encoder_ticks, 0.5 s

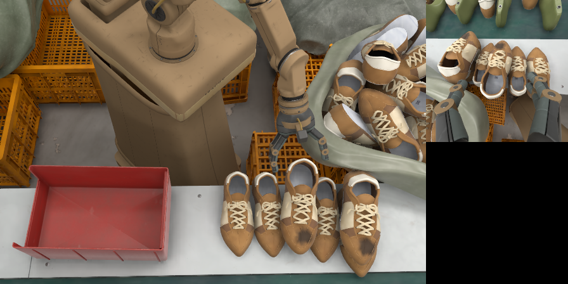R joints -8 34 112 107 -24 36, 469 -18 1002, 51 -27 -81, -60 -79 -11, 96, tips 0 -56 122, 10 54 123, -10 54 123. Torso joints 530. Camera 600 -426 1879, -30 32 -90, 72 70 0
1953,2432,3322,3270,1778,2456,96,0,-56,122,10,54,123,-10,54,123,530

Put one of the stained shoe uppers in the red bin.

1828,2626,3132,3454,1541,2610,96,0,-55,122,10,55,123,-10,55,123,530
